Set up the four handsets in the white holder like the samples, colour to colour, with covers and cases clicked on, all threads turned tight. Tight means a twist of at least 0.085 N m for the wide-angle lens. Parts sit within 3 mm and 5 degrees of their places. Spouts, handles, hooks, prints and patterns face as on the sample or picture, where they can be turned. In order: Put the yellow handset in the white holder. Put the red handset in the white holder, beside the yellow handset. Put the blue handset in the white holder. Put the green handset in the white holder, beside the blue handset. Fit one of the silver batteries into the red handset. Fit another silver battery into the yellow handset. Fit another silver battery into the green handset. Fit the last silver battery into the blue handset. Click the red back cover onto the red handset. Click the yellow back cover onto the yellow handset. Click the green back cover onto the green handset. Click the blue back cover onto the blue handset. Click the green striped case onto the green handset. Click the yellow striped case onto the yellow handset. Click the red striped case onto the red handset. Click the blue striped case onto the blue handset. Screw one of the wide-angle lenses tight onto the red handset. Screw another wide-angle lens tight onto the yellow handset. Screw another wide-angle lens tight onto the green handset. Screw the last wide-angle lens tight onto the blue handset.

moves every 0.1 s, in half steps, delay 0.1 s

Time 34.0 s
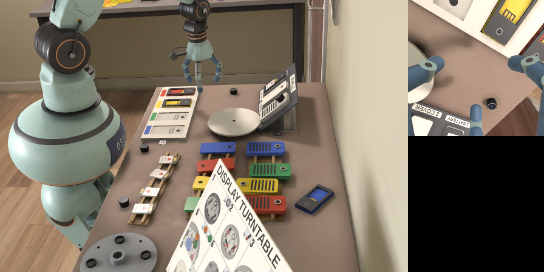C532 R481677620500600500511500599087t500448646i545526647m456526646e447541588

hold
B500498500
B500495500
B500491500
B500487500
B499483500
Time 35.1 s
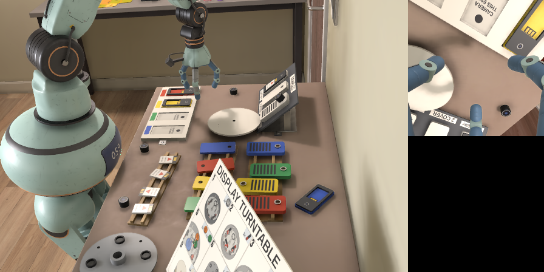C532 R479677607500600500511500599087t500448646i545526647m456526646e445541575

B499467501
B499465501
B499463500
B500463500
B500463501
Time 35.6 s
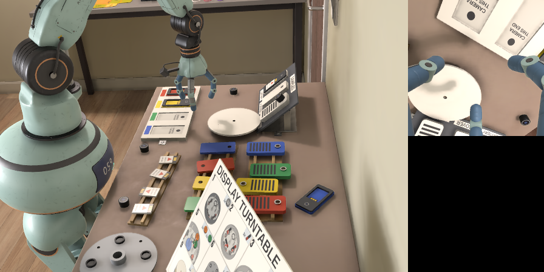C532 R476677589500600500511500599087t500448646i545526647m456526646e442541557

B499462501
B499462500
B499463500
B499464501
B499465501
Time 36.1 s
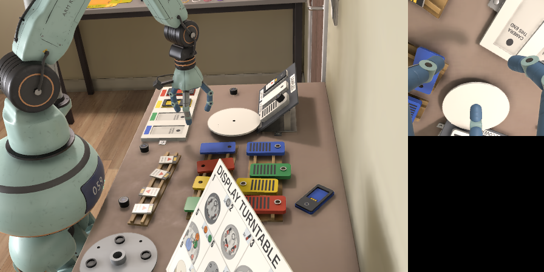C532 R473677568500600500511500599087t500448646i545526647m456526646e439541536

B499467500
B500468500
B500471500
B499474501
B499477501
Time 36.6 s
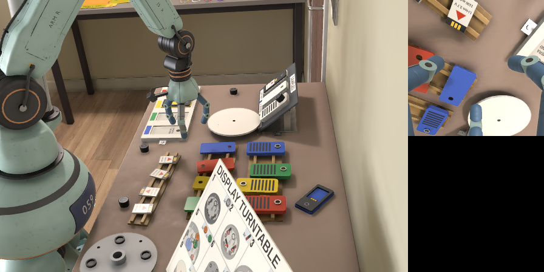C532 R470677550500600500510500599087t500448646i545526647m456526646e436541518

B500480500
B500483500
B500486500
B500490500
B500494500
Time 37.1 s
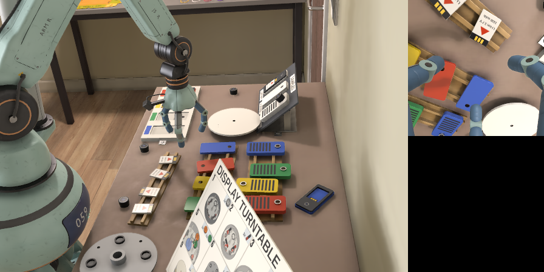C532 R469677540500600500510500599087t500448646i545526647m456526646e435541508

hold
hold
hold
hold
hold
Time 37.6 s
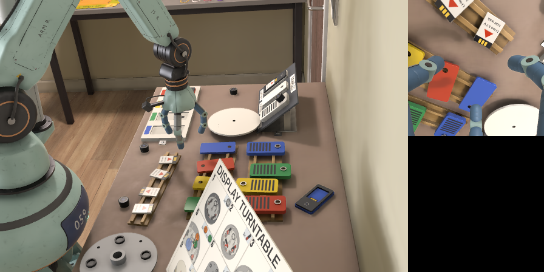C532 R469677539500600500510500599087t500448646i545526647m456526646e435541506

R514500491500512500500
R533500479500524500500
R551500466500538500500
R568500457500550500500
R576500451500558500500
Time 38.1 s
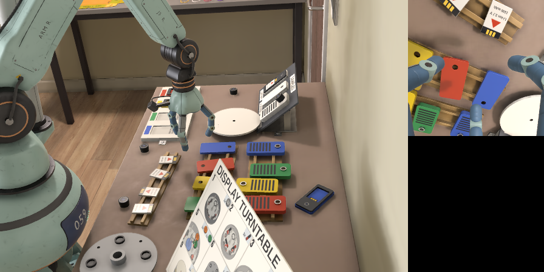C532 R475677535500600500527500596087t500448646i545526647m456526646e438542504

R578500449500560500500
R578500447498560500500
R578500447498560498500
R580500449500560498500
R578502449500558498500
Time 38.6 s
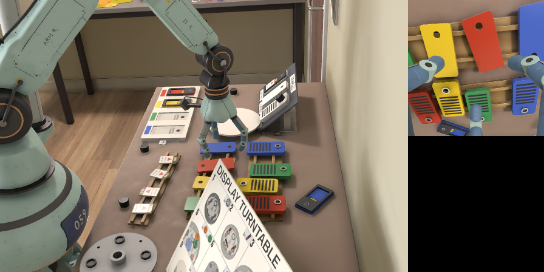C532 R497677521499600500575500566087t500448646i545526647m456526646e447548496

R580500449498560498500
R580500449498560500500
R580500447500560500500
R578500447500558498500
R578502449500560498500
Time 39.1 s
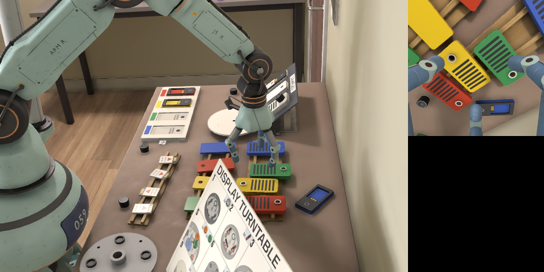C532 R519677507499600500599501515087t500448646i545526647m456526646e457557489

R578506451500560498500
R576514451500560500500
R574526451498560500500
R570534455498558498500
R564536458500552498500
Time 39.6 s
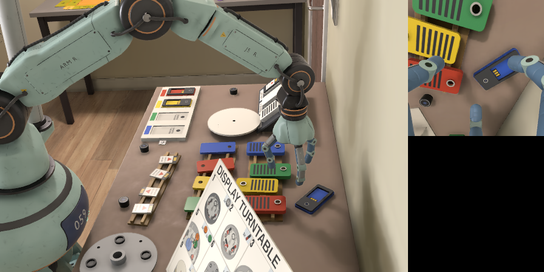C532 R540680493499600500591501458087t500448646i545526647m456526646e468572482

R551530468500542498500
R535522477500530498500
R516510489500514498500
hold
R500500500
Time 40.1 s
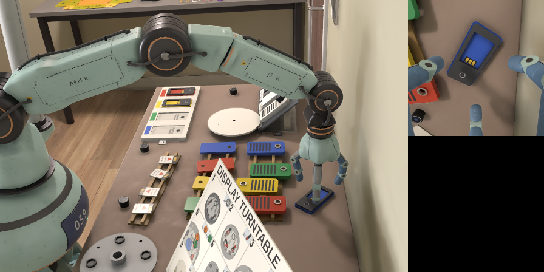C532 R552687485500600500571501430087t500448646i545526647m456526646e474588478

hold
R500504500
R500514502
R500528504
R502536504
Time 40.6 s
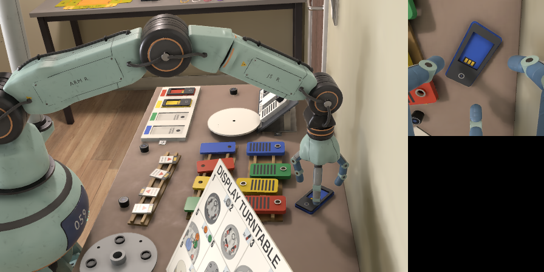C532 R552688485500600500571500430087t500448646i545526647m456526646e474589478

R502536502
R500534500
R500526500
R500516500
R500504500
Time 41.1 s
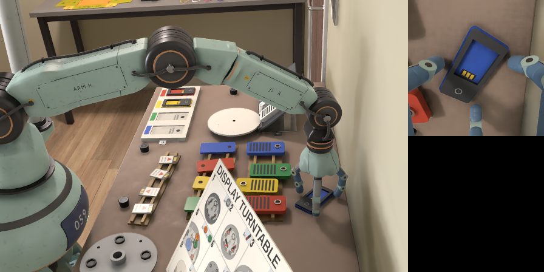C532 R552697486500600500572500430087t500448646i545526647m456526646e475595479

hold
Rt500506500i495497500m505497500
Rt500512500i490494500m511494500
R500500500498502500500t500512500i490494500
Rt500512500i490494500m510494500
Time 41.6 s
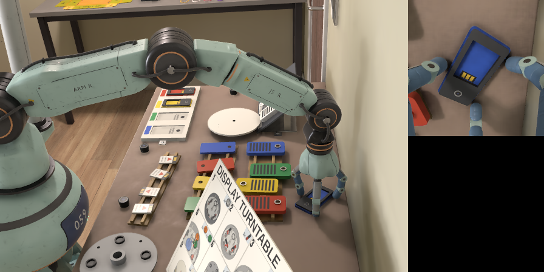C532 R552698486500600500572500430077t500454646i541524647m460523647e475595479

R500500500500500500500t500499500i490494500m510494500
Ri490493500m510493500
Rt500504499i498498499m501498499
Rt500510499i497498498m503497498
Ri498498498
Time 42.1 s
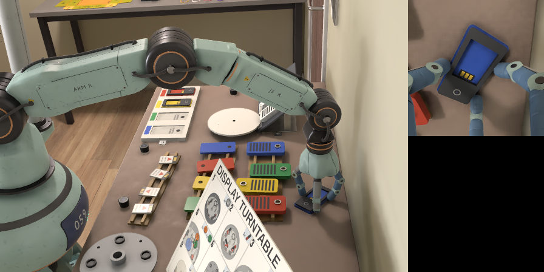C532 R552698486500600500571500430058t500456647i529517647m472517647e475595479

hold
Ri498496499
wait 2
R500482500
R496462504500496500500
R481448521500486500500
R462444539500474500500
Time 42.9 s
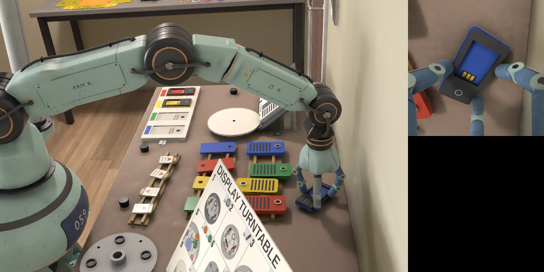C532 R552694486500600500572500430057t500459647i529519646m472519646e475592479

R448446554500464500500
R440454562500458500500
R437464566500456502500
R435472568500456502500
R431484569500456502500
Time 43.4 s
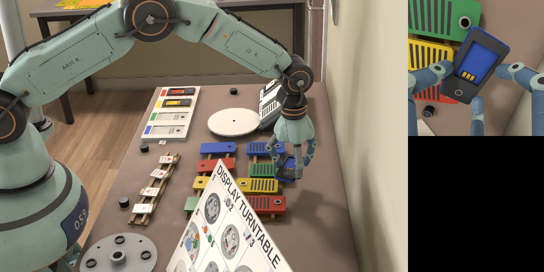C532 R540681499501600500589499455057t500459647i529519646m472519646e466570486

R429492571500456500500
R431496571500456500500
R431498571500456502500
R431500571500456502500
R431500571502456502500t500508498m502495499
